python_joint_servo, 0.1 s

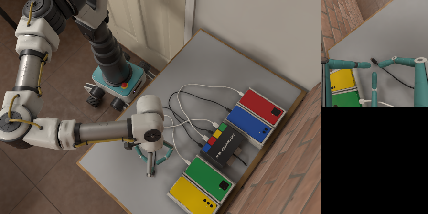R joints 103 63 -101 100 -116 90 103, 584 -423 23, 21 -42 -88, -39 79 -47, 24, tips 0 -18 167, 16 9 168, -16 9 167. Torso joints 265. Camera 718 -477 955, -24 28 -93, 85 52 -6
arm.servo_j([1.794, 1.095, -1.760, 1.751, -2.021, 1.574, 1.790])
arm.gripper.move(0.024)
arm.move_thumb(0.000, -0.018, 0.167)
arm.move_index(0.016, 0.009, 0.168)
arm.move_middle(-0.016, 0.009, 0.167)
torso.move(0.265)

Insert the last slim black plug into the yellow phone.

arm.servo_j([1.754, 1.082, -1.768, 1.710, -2.038, 1.543, 1.816])
arm.move_index(0.016, 0.009, 0.167)
arm.move_middle(-0.016, 0.010, 0.167)
